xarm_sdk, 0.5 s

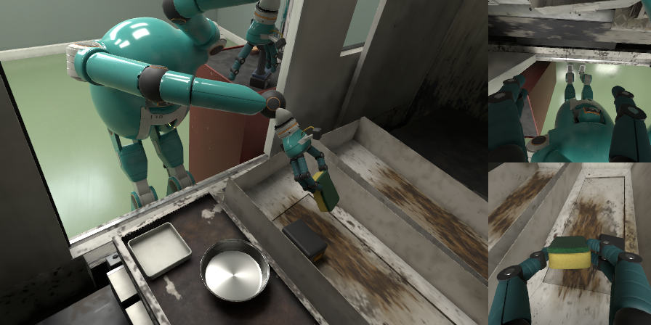R 782 99 1018, 73 22 -64, 28 -96 0, 51, tips 0 -35 146, 12 33 147, -12 34 147. L 454 115 1181, -11 0 -99, 0 -100 0, 126, tips 0 75 145, 12 -74 147, -12 -74 147. Camera 1091 -496 1567, -54 54 -64, 63 77 12
right.set_servo_cartesian([782.3, 98.8, 1017.9, 180.0, -49.9, 16.6])
right.set_gripper_position(344)
right.move_thumb(0.0, -34.8, 146.1)
right.move_index(11.5, 32.9, 146.8)
right.move_middle(-11.5, 33.7, 147.2)
left.set_servo_cartesian([454.3, 115.1, 1180.9, -179.8, 6.3, 0.0])
left.set_gripper_position(850)
left.move_thumb(0.0, 75.1, 145.4)
left.move_index(11.5, -74.1, 146.5)
left.move_middle(-11.5, -74.1, 146.5)

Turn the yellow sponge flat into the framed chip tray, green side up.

right.set_servo_cartesian([800.0, 103.8, 970.0, 180.2, -53.1, 16.4])
right.set_gripper_position(241)
right.move_thumb(0.0, -31.6, 145.5)
right.move_index(11.5, 31.3, 146.6)
right.move_middle(-11.5, 30.7, 146.8)
left.set_servo_cartesian([454.1, 115.2, 1181.0, -179.9, 6.2, 0.0])
